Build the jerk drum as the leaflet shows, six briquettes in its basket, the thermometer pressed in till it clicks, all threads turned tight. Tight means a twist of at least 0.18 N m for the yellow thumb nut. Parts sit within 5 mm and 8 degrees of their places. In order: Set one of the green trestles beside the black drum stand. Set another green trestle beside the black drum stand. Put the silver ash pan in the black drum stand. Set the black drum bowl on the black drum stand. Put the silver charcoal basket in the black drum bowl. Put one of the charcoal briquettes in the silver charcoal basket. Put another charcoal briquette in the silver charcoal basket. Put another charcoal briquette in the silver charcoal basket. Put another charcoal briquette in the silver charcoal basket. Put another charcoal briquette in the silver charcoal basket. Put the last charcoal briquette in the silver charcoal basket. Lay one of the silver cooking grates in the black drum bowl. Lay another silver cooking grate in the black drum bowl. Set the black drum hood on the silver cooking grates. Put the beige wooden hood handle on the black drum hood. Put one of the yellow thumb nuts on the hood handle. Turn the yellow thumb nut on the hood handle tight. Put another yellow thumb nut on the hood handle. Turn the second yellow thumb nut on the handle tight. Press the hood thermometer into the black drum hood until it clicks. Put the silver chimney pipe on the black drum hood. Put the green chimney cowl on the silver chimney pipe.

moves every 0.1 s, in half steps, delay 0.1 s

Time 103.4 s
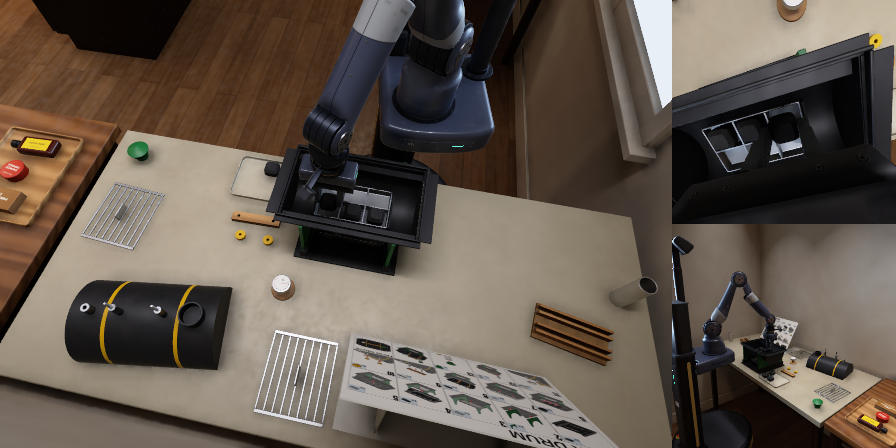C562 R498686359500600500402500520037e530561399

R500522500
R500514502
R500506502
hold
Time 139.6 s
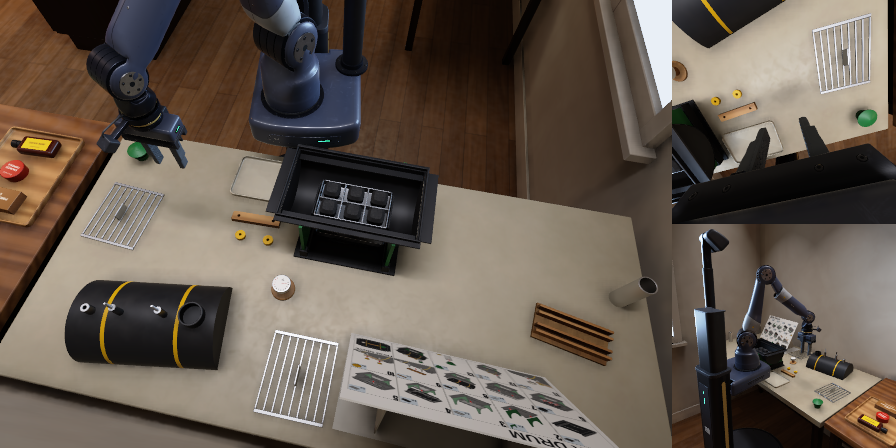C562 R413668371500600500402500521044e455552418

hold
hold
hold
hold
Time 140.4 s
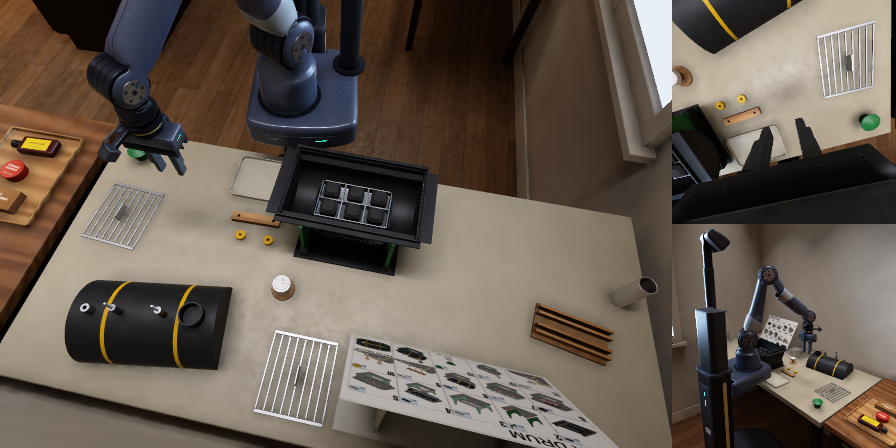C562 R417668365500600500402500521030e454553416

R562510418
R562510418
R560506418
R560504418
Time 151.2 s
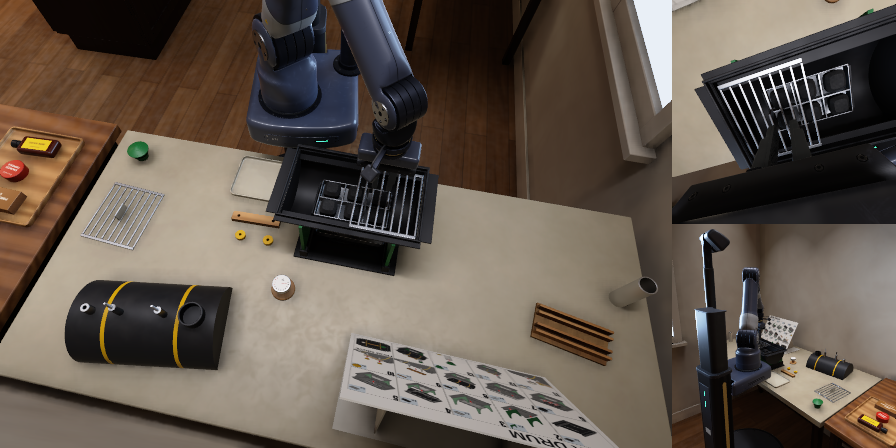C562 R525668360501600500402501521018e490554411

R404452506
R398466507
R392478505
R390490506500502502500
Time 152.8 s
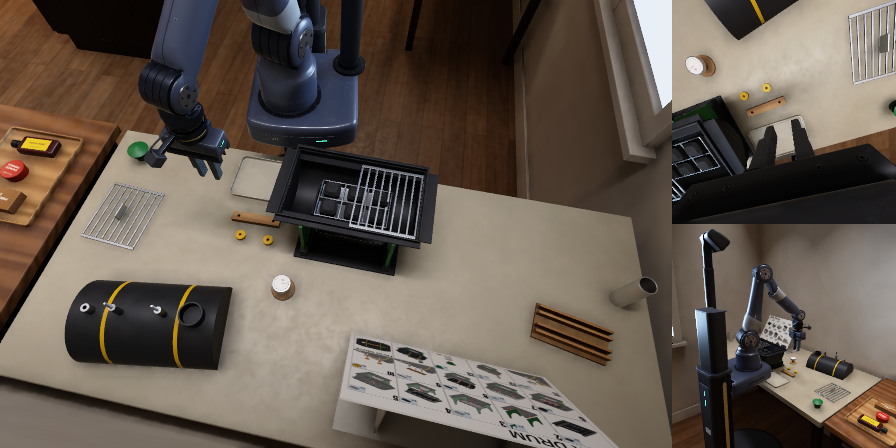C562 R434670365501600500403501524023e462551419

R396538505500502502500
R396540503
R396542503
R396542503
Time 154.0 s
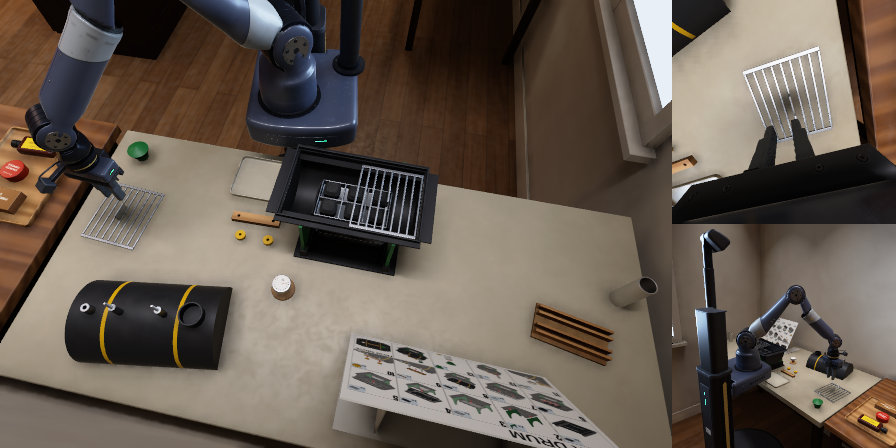C562 R370697368500600500403501526023e418576401

R486514500
hold
hold
hold
hold
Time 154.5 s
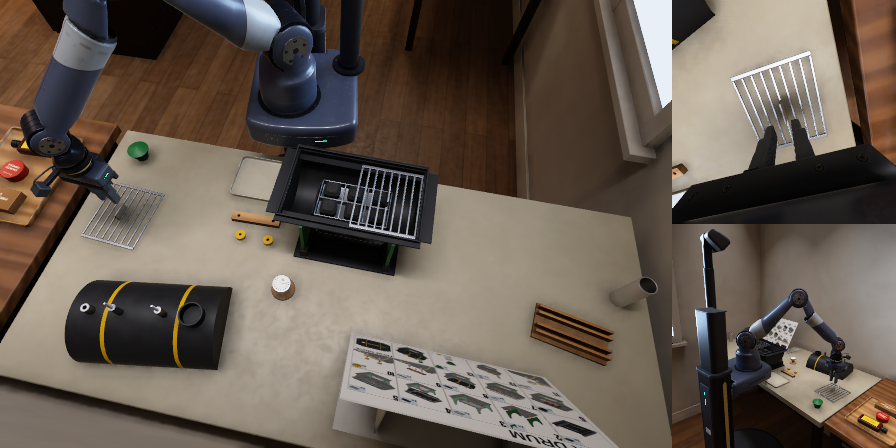C562 R367700368501600500404501527023e414580401

hold
hold
hold
R504500500
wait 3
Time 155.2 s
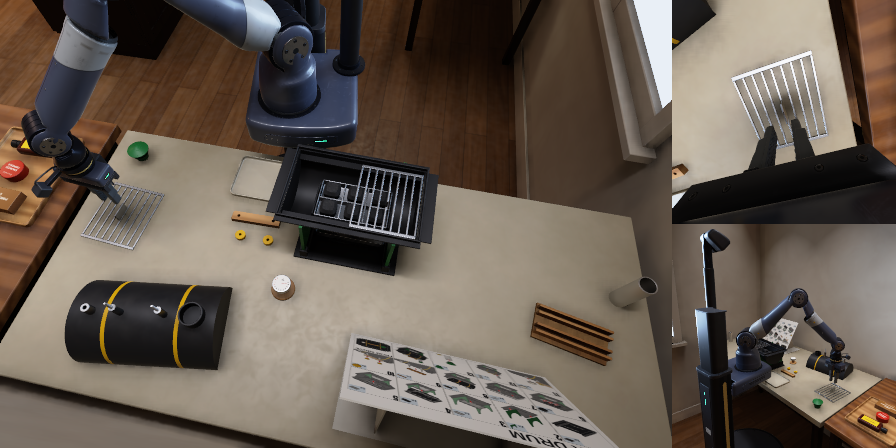C562 R367700368501600500404501527023e414580400

R500516498
R500536496500500502500
R500546496
R500548498
R500548498
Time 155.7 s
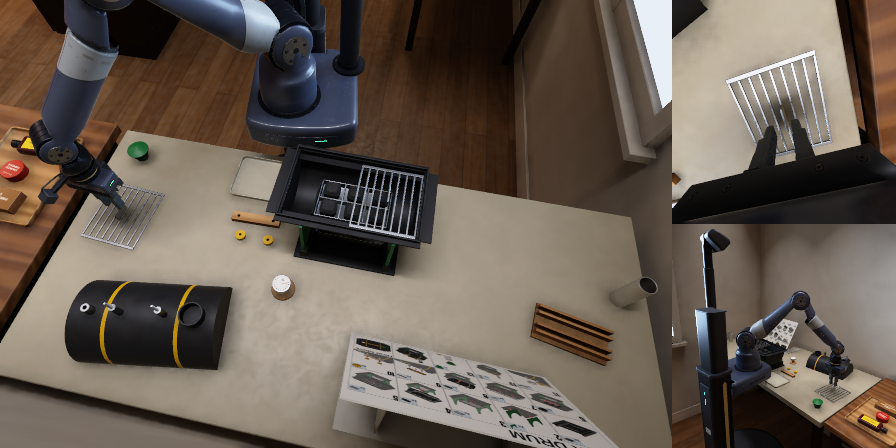C562 R367707367500600500404500527023e412584398

R500542500
R500526500
R500512502
R502504500
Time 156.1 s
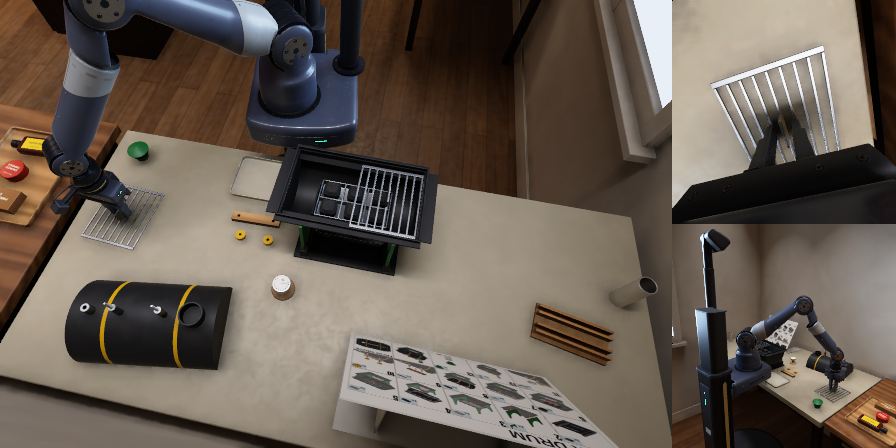C562 R366716367500600500404500527023e408590396

hold
hold
R500498502
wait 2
R502498500500500500477
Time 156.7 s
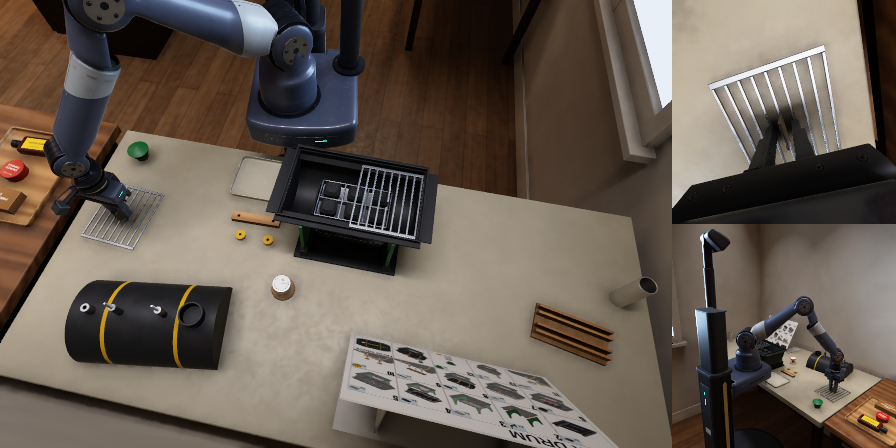C562 R366716367500600500404500527023e408590396

hold
hold
R500500502
hold
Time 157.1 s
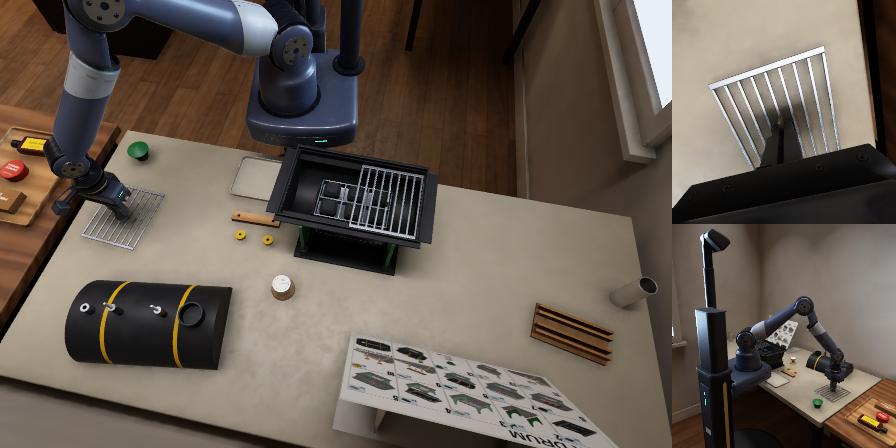C562 R366716367500600500404500526003e408590396

hold
R506488501
R516468502
R536448500500498500500
R563440500
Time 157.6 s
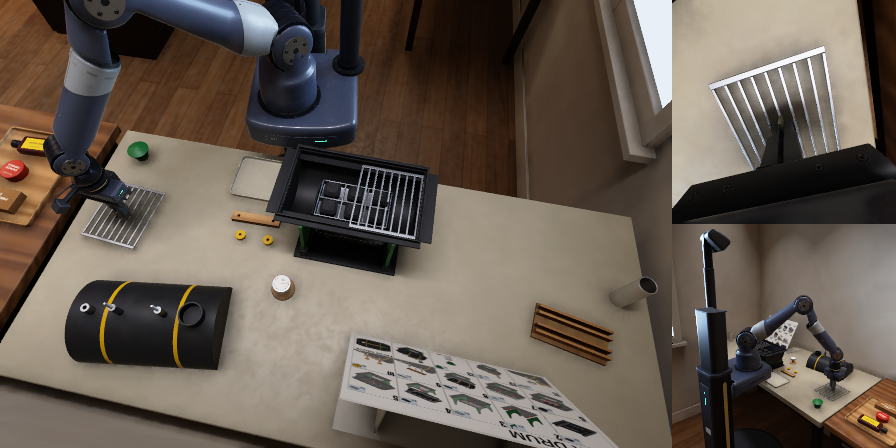C562 R368714367500600500404500527003e410587396

R581436500
R587436501
R589440501
R591444501
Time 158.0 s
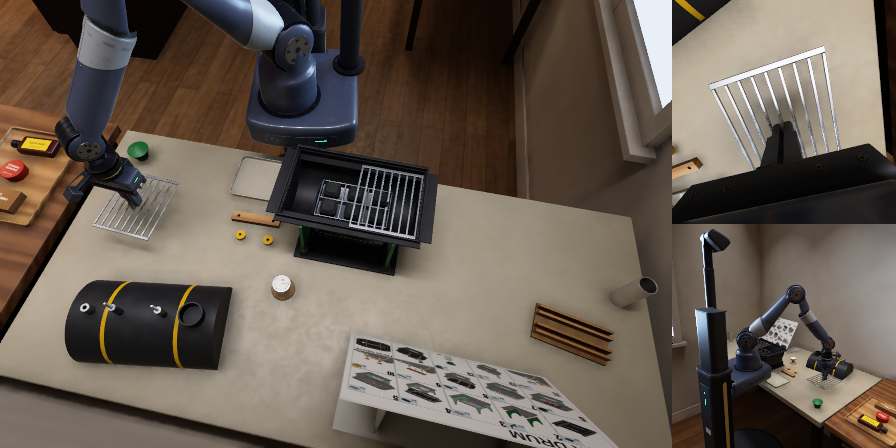C562 R384701367500600500403500526003e422574399

R591444501500498500500
R593444501
R591446501
R591448501
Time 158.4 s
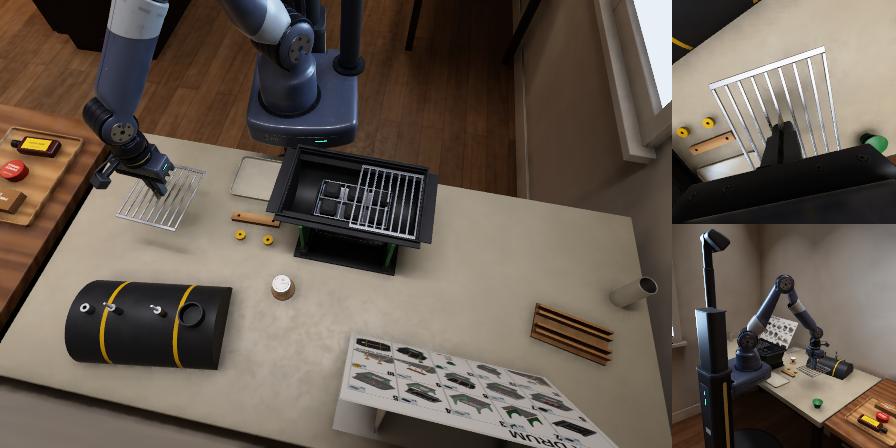C562 R404689367499600500403499525003e438562404

R591448499
R593448499
R593450501
R593450501
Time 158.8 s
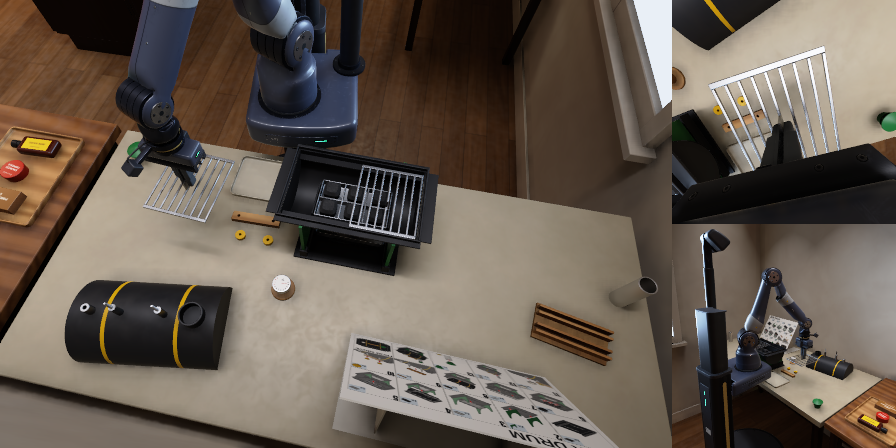C562 R424678367499600500403499525003e454554412

R593452499500498498500
R595454498
R597454500
R597456500
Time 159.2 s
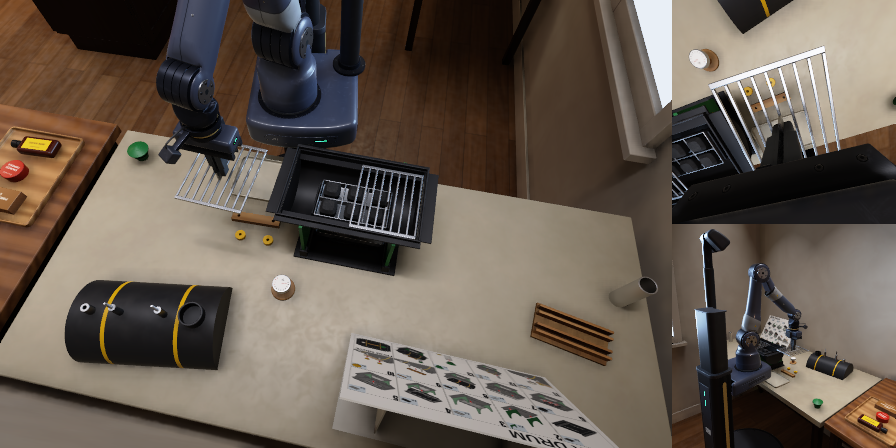C562 R444667367499600500403499524003e466550423

R597460500
R598466498500498498500
R600474498
R602486497500496498500
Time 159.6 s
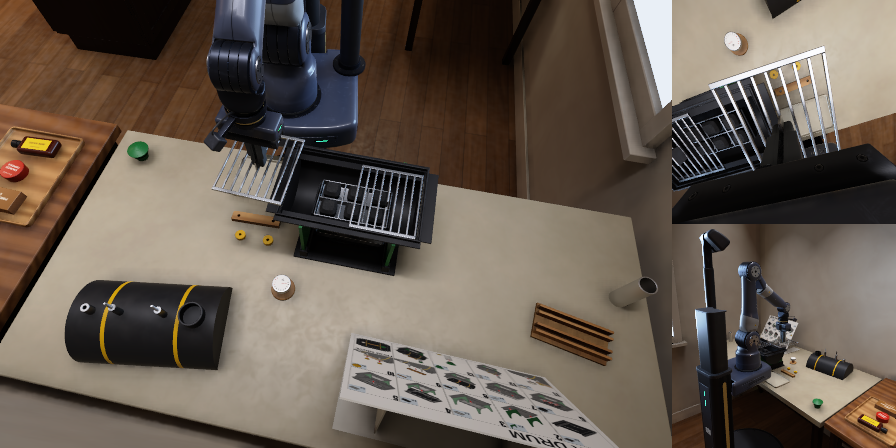C562 R466659367499600500403499524003e471548433

R601504500
R597526498500496498500
R580542498
R556550499502496500500
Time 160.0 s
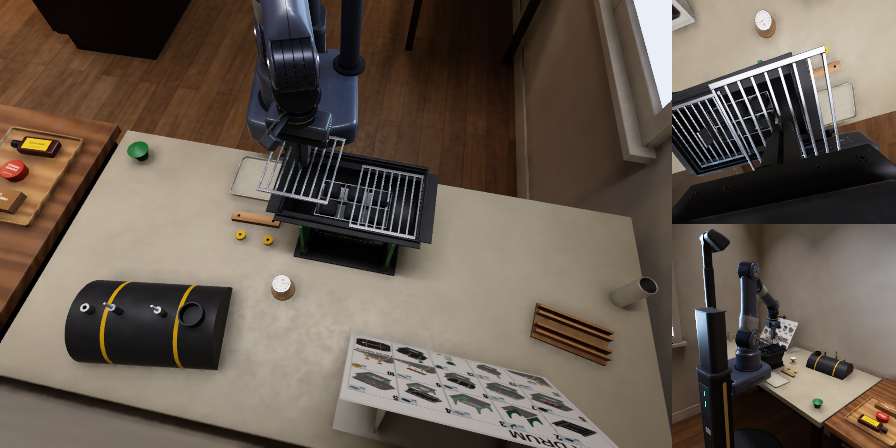C562 R488660367500600500402500521003e473549431

R530540500
R512522499500500498500
R502508500
hold
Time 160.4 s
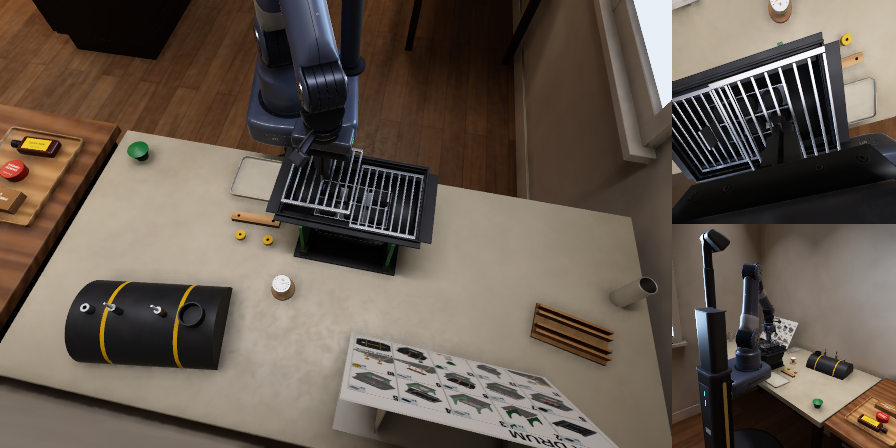C562 R496669367500600500402500520003e477550422

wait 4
R498498500
R496498500
hold
R498498500
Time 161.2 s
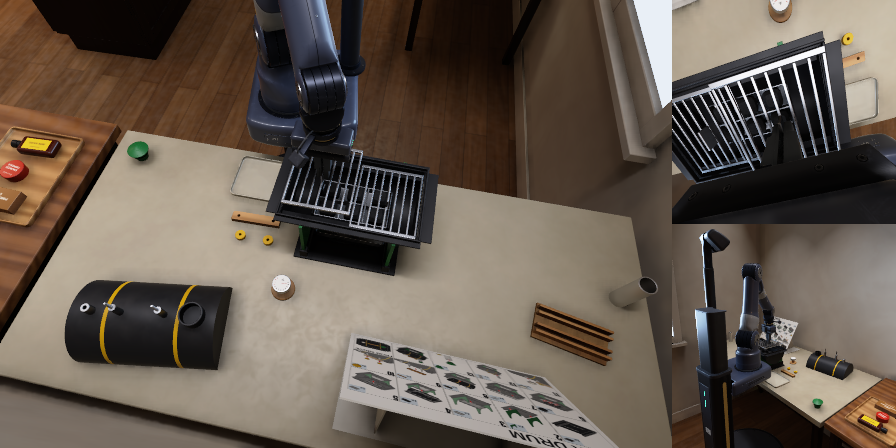C562 R496669367500600500402500520003e477550422

hold
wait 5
R502522500498500500500
R504544500
R502544500
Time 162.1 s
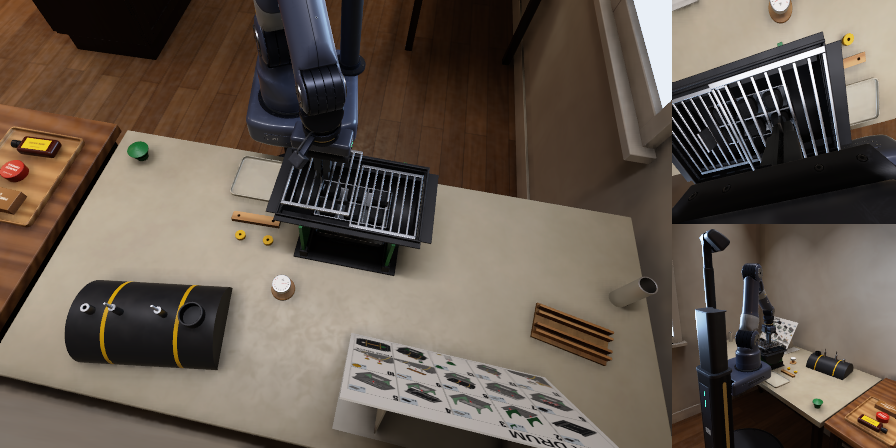C562 R496671367500600500402500520003e478550420

R498532502500502500500
R496520502
R494510503
R496508500
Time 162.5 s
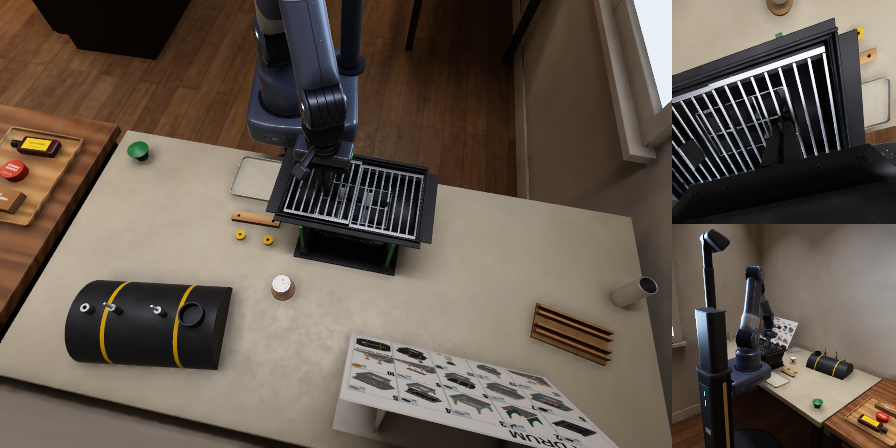C562 R496680367500600500402500521003e480552413

R498508500
hold
R500500502
hold
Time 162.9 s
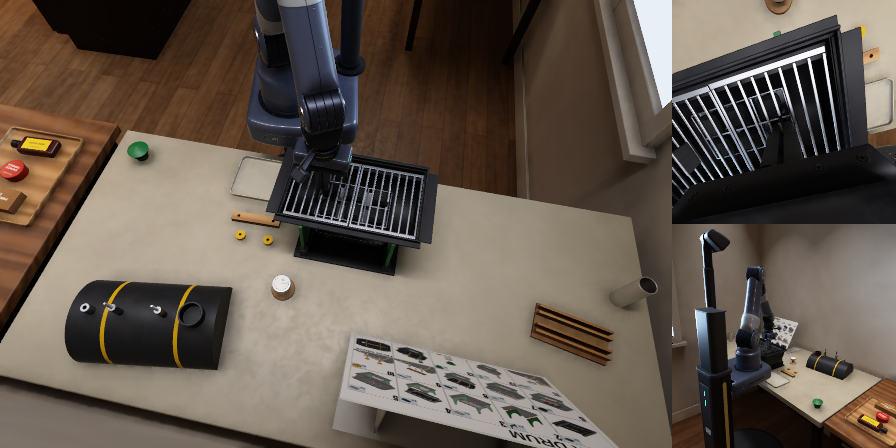C562 R496682367500600500402500521003e480553411

R498498500
R498498500500500500515
hold
hold
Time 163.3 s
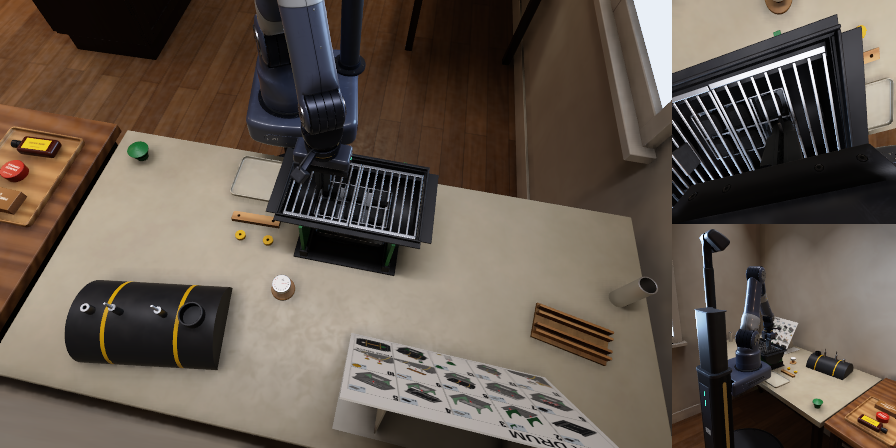C562 R496682367500600499402500521007e481553411

hold
R498496500
R491480495500498500500
R482462488
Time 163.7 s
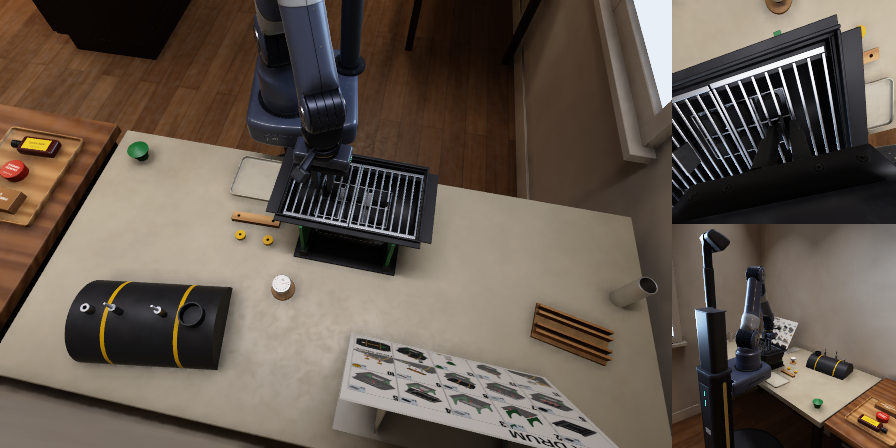C562 R496681367500600499402500521018e480553412

R460454469500498500500
R440456451500498500540
R428460440500498500540
R424464439500498500540
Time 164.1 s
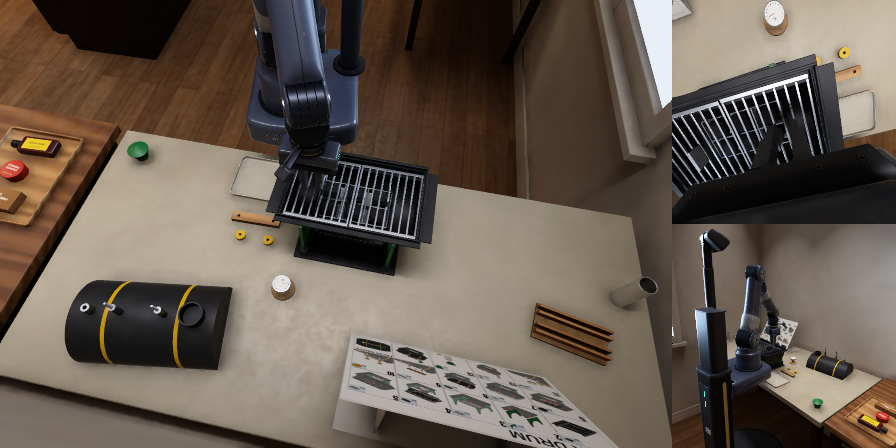C562 R488672360500600499402500519023e476551416

R424470439500498502540
R422470437500498502540
R422472437500498500540
R422474437498498500540
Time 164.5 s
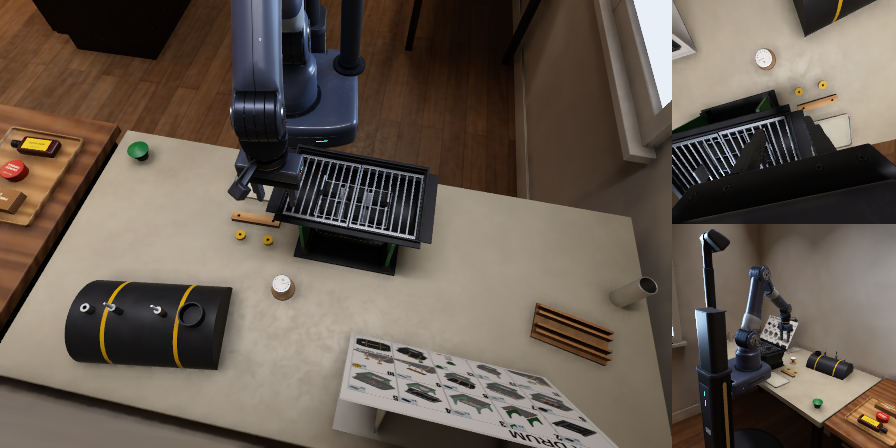C562 R471665346500600500402500517059e471552411

R422476439498498502540
R422476439500498502532
R422478437500498500500
R422482439498498500500
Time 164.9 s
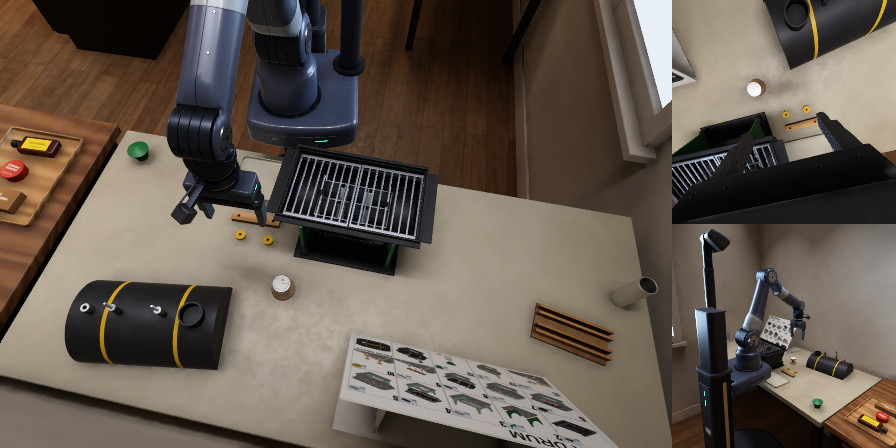C562 R454659332500600500401500516095e465556403

R420486439498498500500
R418488440500496502500
R416494440
R418502442500498500500
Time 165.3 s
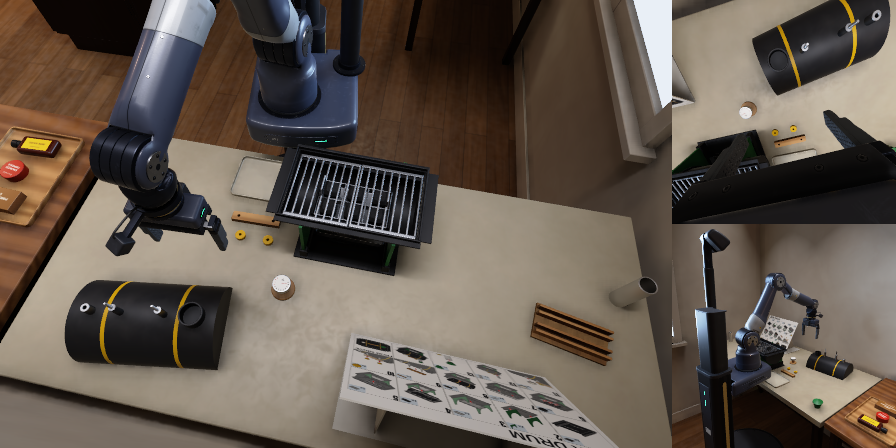C562 R436656318500600500401500513109e457562392

R418514444500496500500
R419526450498496500500
R424542455498496500500
R431554462500494500500
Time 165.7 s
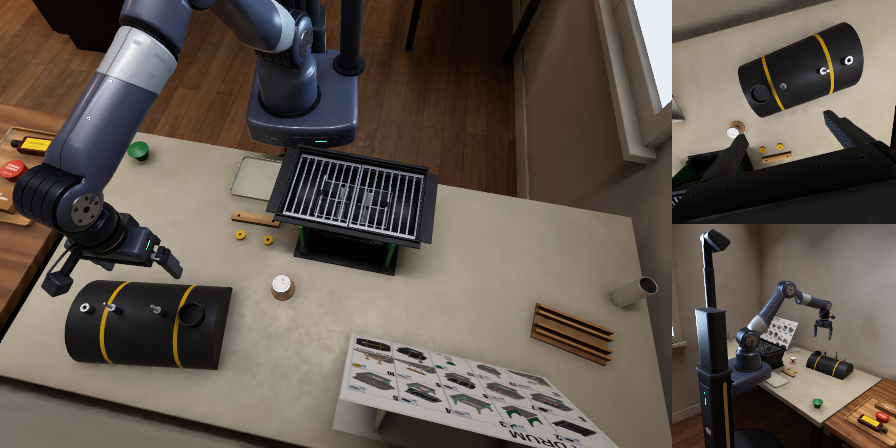C562 R418659306500600500401500511109e447573380

R446562470500492502500
R461562481498494502500
R481544490498496500500
R494522499500496500500
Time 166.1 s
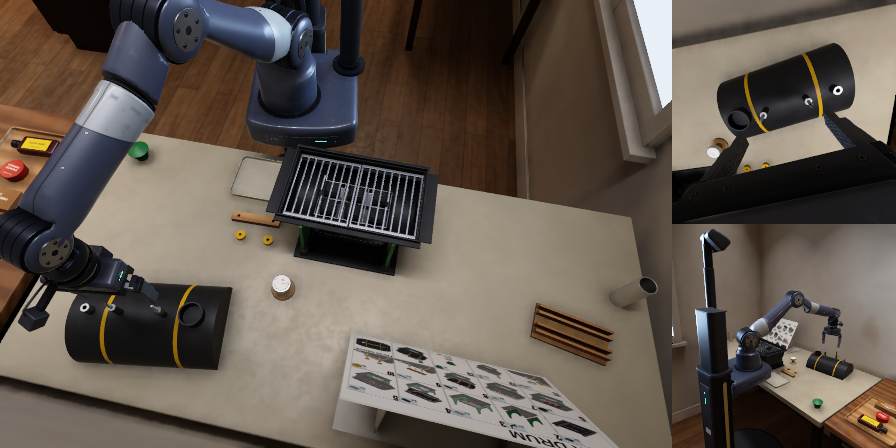C562 R405672299500600500400500506109e439587371

R500508502
hold
hold
hold
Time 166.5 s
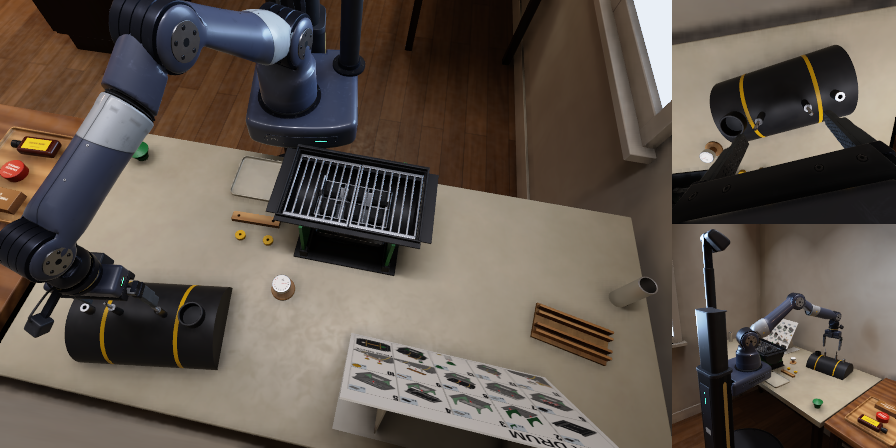C562 R404676298500600500400500504109e438589370

hold
R500498502
hold
R500498504
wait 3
R502518500
R502540500
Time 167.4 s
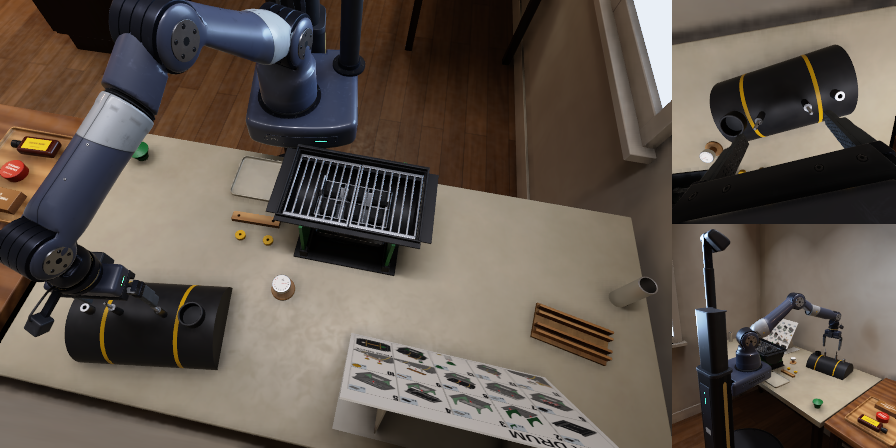C562 R404677298500600500400500504109e438589370

R502552500
R500552500498502500500
R500552502
R500546504
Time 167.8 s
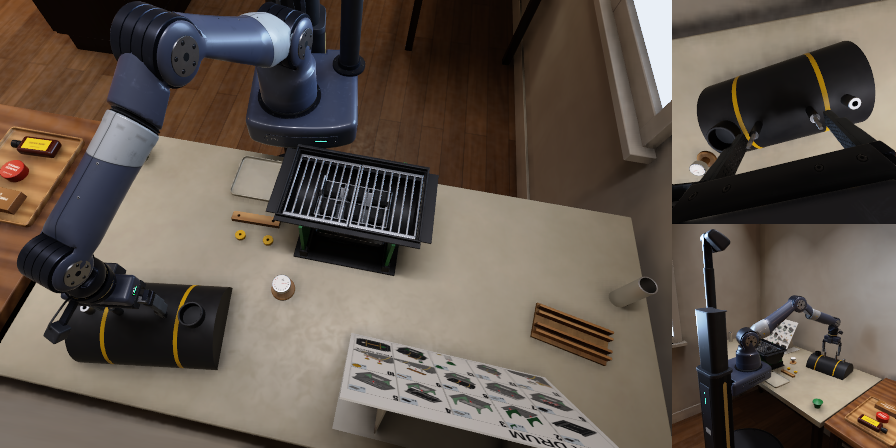C562 R405687298500600500400500505109e437593368

R500530502
R500514502
R500504502
hold
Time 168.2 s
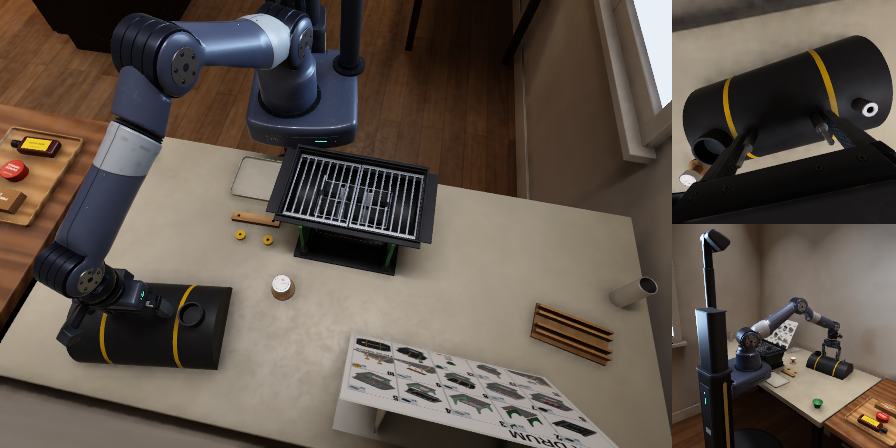C562 R405694298500600500400500505109e436596366

hold
R502498502500500500460
R502498502500500500460
R500498502500500500460
R500498502500500500490
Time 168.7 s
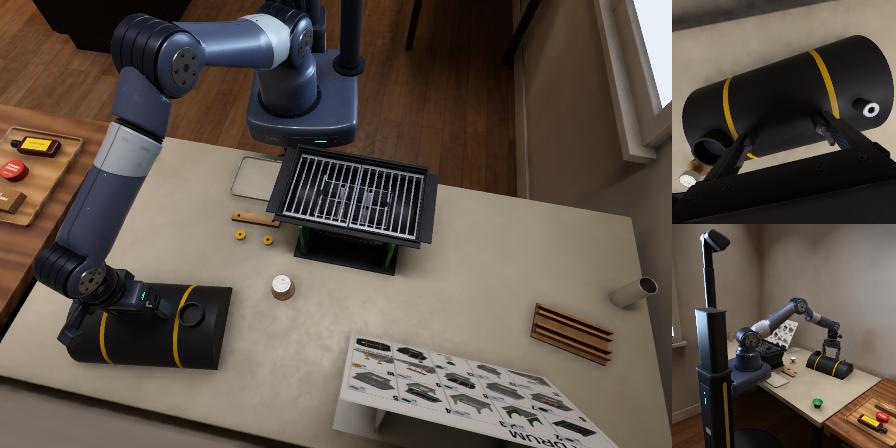C562 R405694298500600500400500505103e436596366

R500494502500500500490
R504472503500500500490
R511446505
R528420511498502500500
R549404520498504500500
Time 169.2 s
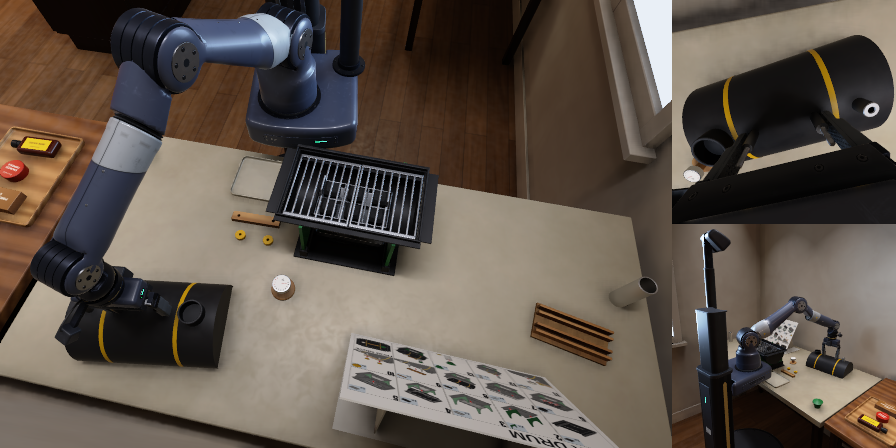C562 R406689298500600501400500505103e437593367

R562404527500504500500
R568414530500504500500
R569424534
R571422538
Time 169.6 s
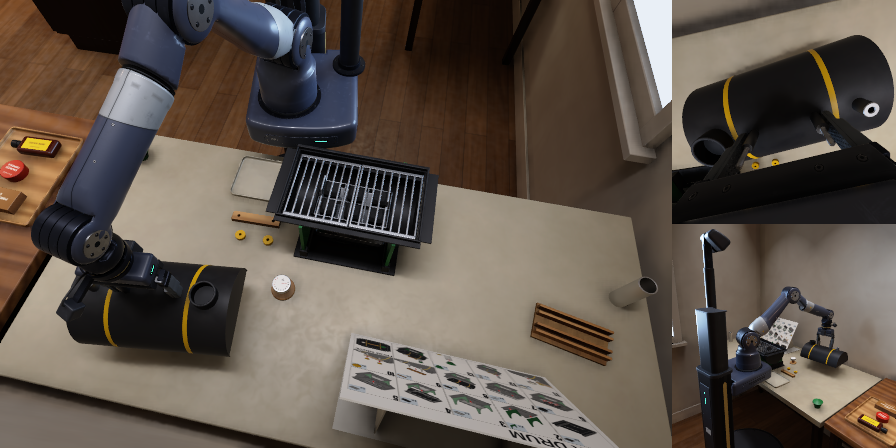C562 R418671304500600500400500509103e446578376

R572424542500502500500
R572426542
R572430543500502500500
R574432545500502500500
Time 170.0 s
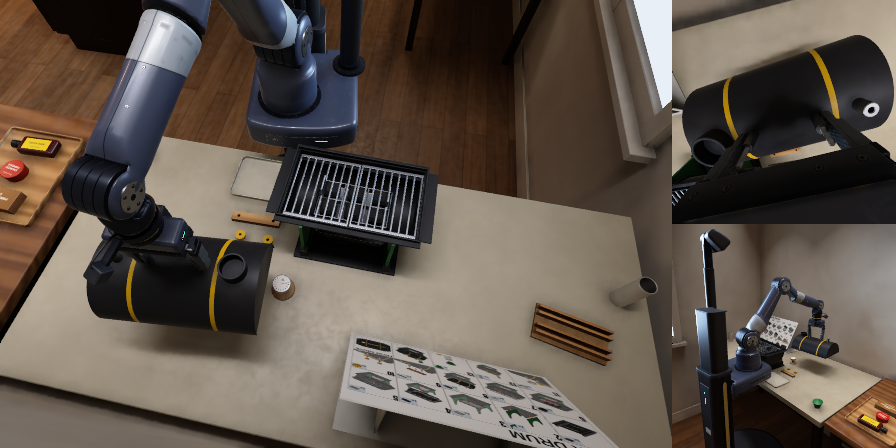C562 R434656312500600500401499510103e456566387

R577436549500504498500
R577442551
R579450555500502500500
R582456556500502500500
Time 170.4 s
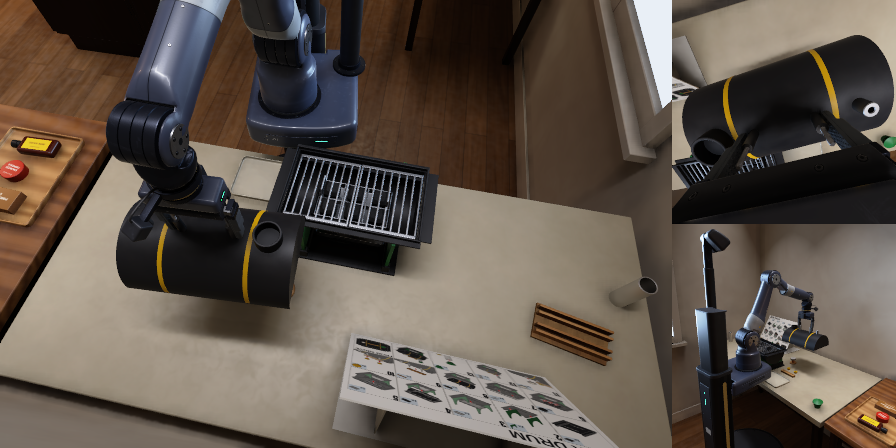C562 R450644322500600500401500513103e464557401

R584464556500502498500
R586472558500502498500
R588482558500502500500
R588492558500502500500
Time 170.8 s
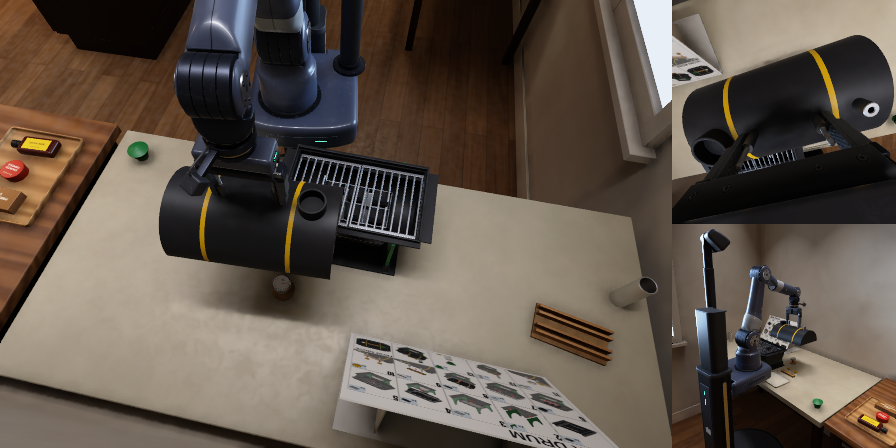C562 R469637335500600500401500515103e471551414

R588500558500502498500
R586506558
R586514556500502498500
R588520556
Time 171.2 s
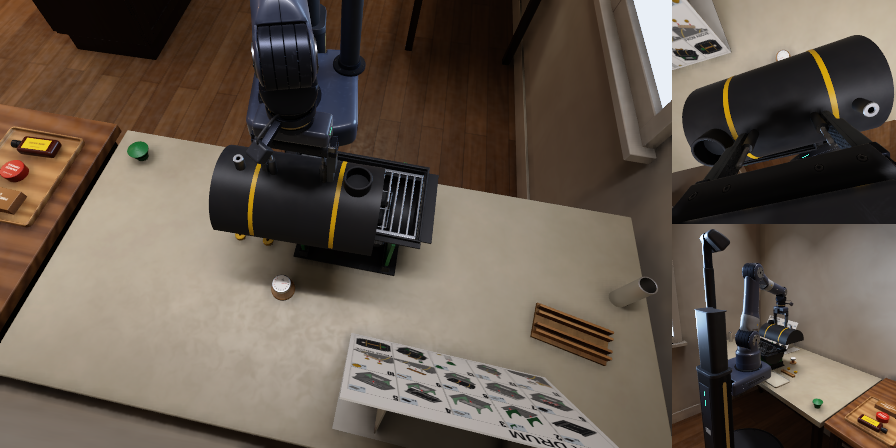C562 R490639349500600500402500518103e475549426

R583524554
R579528551500502500500
R565530540
R550528530
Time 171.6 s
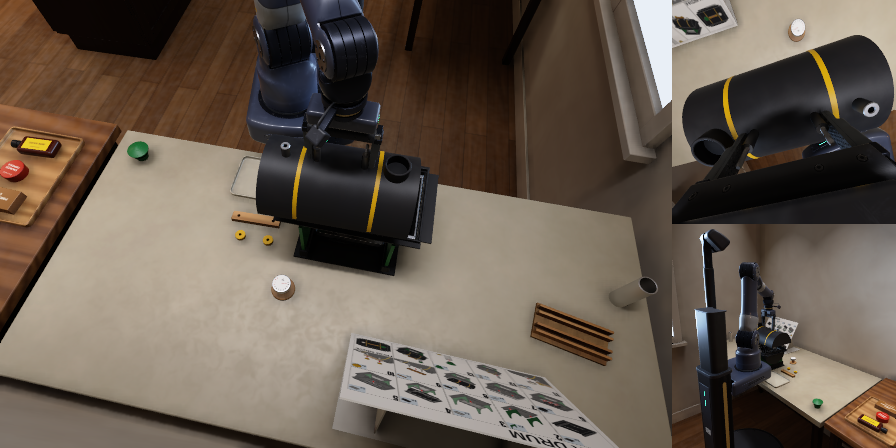C562 R507645359499600500402499519103e476549428

R526518517
R509504507
hold
R498494500
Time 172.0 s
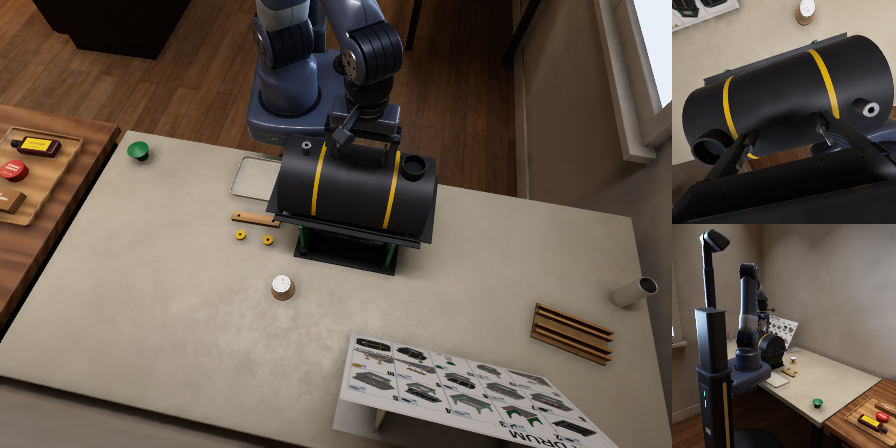C562 R514650363499600500402500519103e478549427

R498494500
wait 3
R496494500
hold
hold
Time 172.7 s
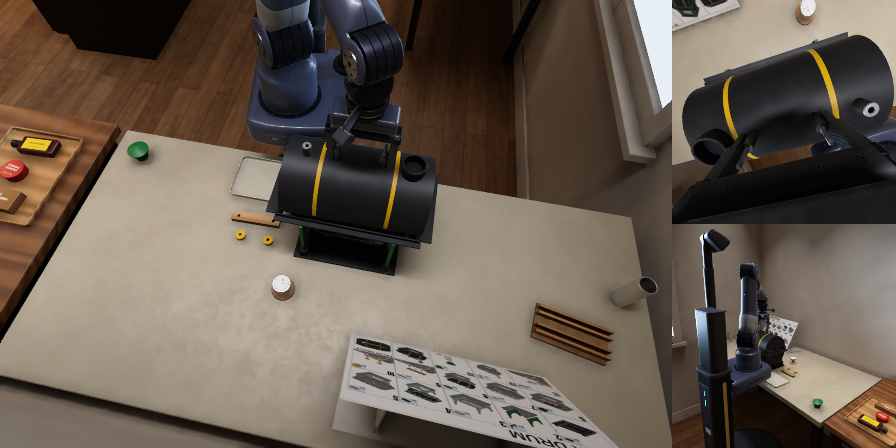C562 R514651363499600500402500519103e478549427

hold
R498492500
R498492500500500498500
hold
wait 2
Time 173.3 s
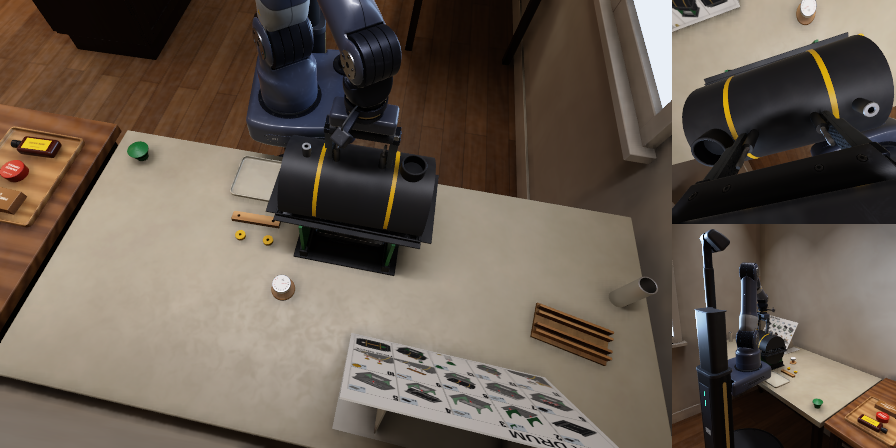C562 R514651363500600500402500519103e478549427

R496496500504502501500
R494502501511504505500
R496508499
R500508498504500500500
R502502500502500500500
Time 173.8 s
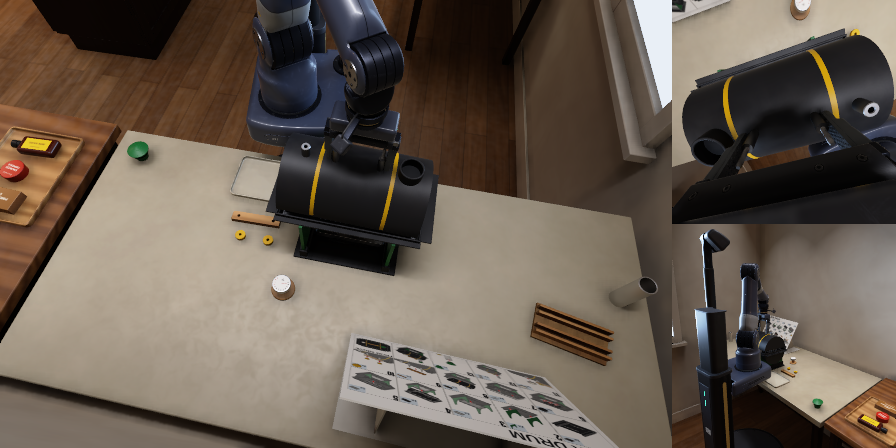C562 R513653363498600505402497521103e480550423

R504496500
R500496500498500496500
R494500501499500494500
R492498497500500496500
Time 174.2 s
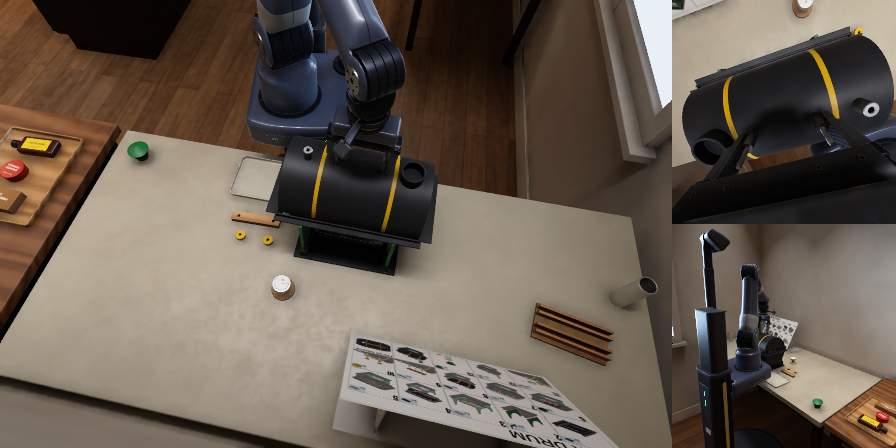C562 R514654362499600505402498521103e480550422

R493496495
R498498500496500500500
R499500506492500501500
R499502508492500503500
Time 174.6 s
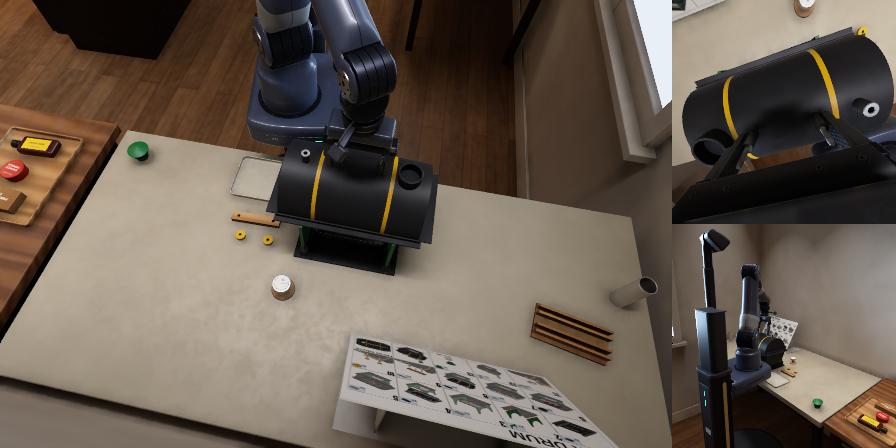C562 R513655362501600505402500521103e480550422

R499500506494500503500
R499498504
hold
hold
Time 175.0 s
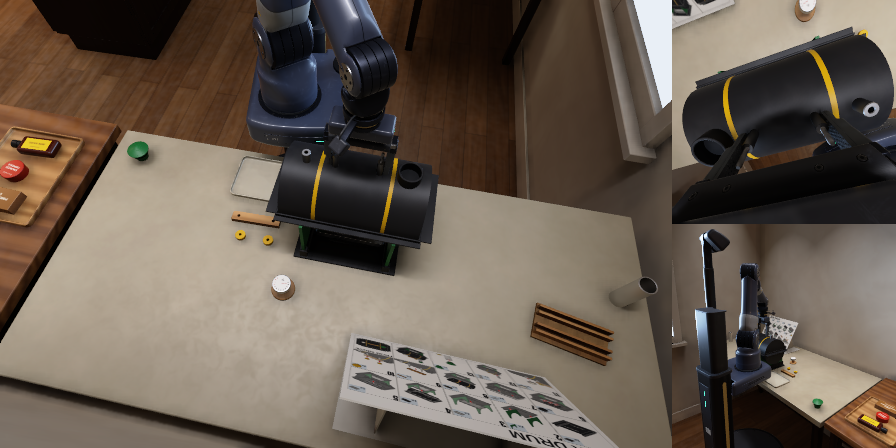C562 R513656363500600500402500521103e479550424

R498492500500500500500
hold
hold
hold
R498500502500500500510
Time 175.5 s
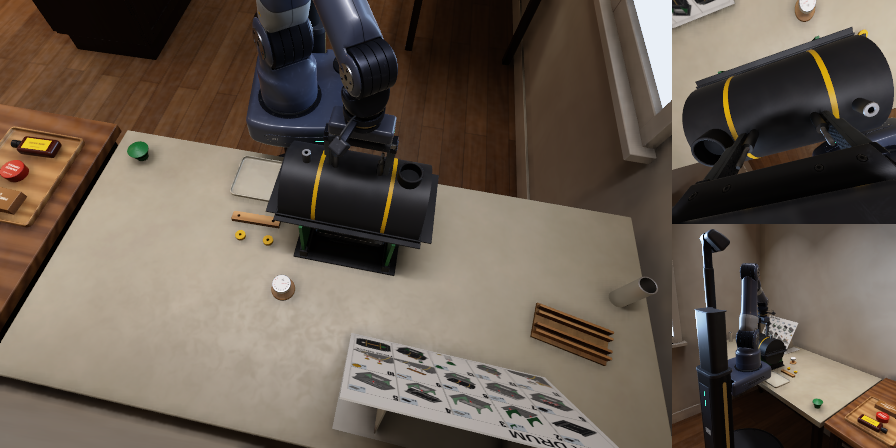C562 R513656363500600500402500521103e479550424

hold
hold
R498482500
R498458500
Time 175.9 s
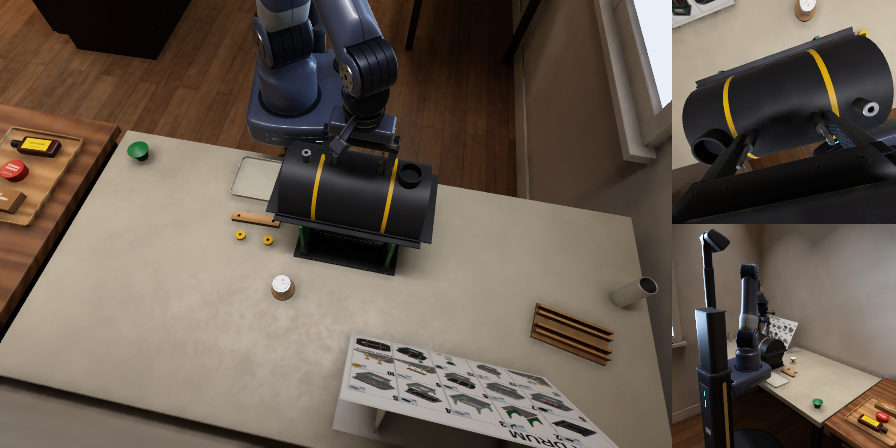C562 R513656363500600500402500521110e479550424

R496436500500496500500
R494422501500490500500
R482424502500480500500
R462436505500470500460
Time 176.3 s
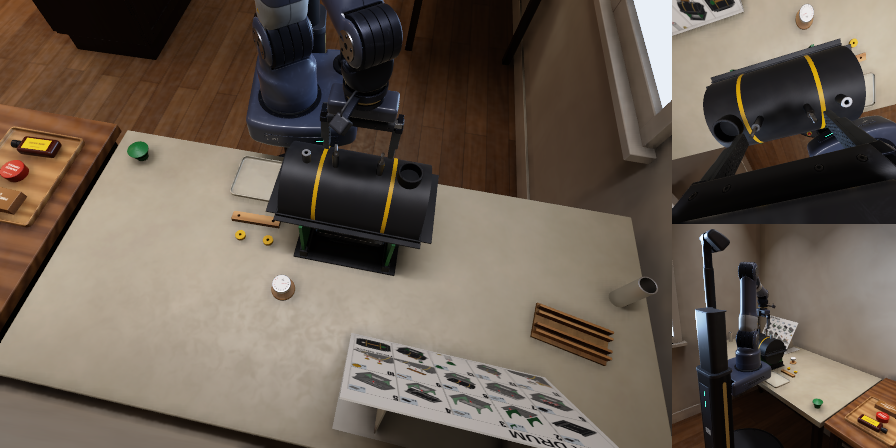C562 R512641363500600500401500516110e476549430

R442448507500464502460
R426454507500462502460
R414468509502464500460
R406482510502464500460
